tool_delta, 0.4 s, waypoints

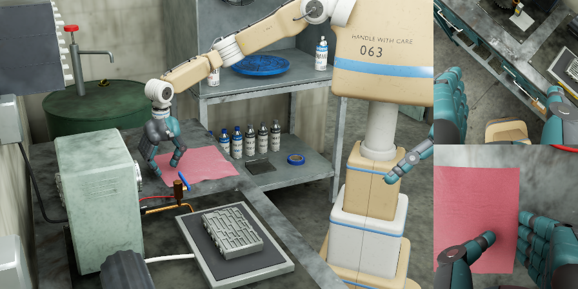R -201 803 1515, -1 100 0, -93 0 -37, 42, tips 0 -33 179, 43 34 183, 14 34 183, -14 34 183, -43 34 183. L 480 589 949, -41 82 -40, -87 -21 45, 156, tips 0 97 180, 43 -93 183, 14 -93 183, -14 -93 183, -43 -93 183. Camera 837, -1 44 90, 100 2 0

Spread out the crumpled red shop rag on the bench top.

R501502506499500500505t500495501i500501500m500501500r500501500l500501500 L500500501
